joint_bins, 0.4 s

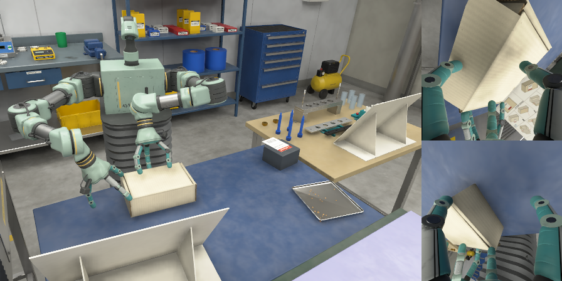R joints 90 34 -89 76 -95 92 -25, 573 -133 70, -6 44 -90, -81 -55 -21, 142, tips 0 -82 146, 71 40 146, -71 41 147. L joints 101 13 -99 117 -149 110 136, 490 14 92, 52 6 -85, 32 91 26, 110, tips 0 63 146, 56 -33 146, -54 -30 147. Torso joints 292. Base. Camera 1521 -115 764, -83 28 -47, 30 95 4

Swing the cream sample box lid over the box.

128 128 128 129 128 128 129 238 128 128 128 128 128 128 127 129 128 143 132 154 76 203 133 67 195 128 128 128 127 129 129 128 128 128 128 128 128 128
